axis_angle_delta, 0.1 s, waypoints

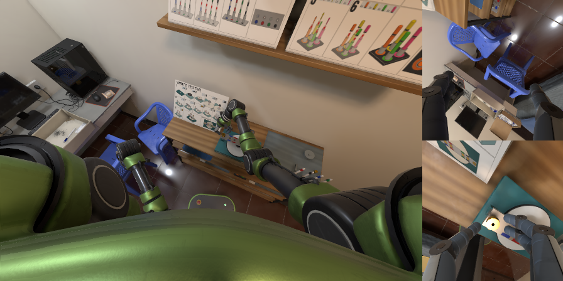R 583 -39 143, -5 -5 -100, 34 -94 4, 39, tips 0 -29 146, 12 27 147, -12 27 146. L 327 462 224, 42 39 -82, -90 5 -44, 126, tips 0 75 145, 12 -74 147, -12 -74 147. Base. Camera 96 6 989, 44 4 -90, 8 -100 0

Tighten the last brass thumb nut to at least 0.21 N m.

right position: 0.2 0.2 0.1; rotation: 0.02 0.01 1.00 24.1; gripper: 3.8; thumb: 0.0 0.0 0.0; index: 0.0 -0.1 -0.1; middle: 0.0 0.0 0.0
left position: 0.0 0.0 0.0; rotation: -0.19 -0.31 -0.93 0.6; index: 0.0 0.0 0.0; middle: 0.0 0.0 0.0
base: 0.1 0.0 0.0
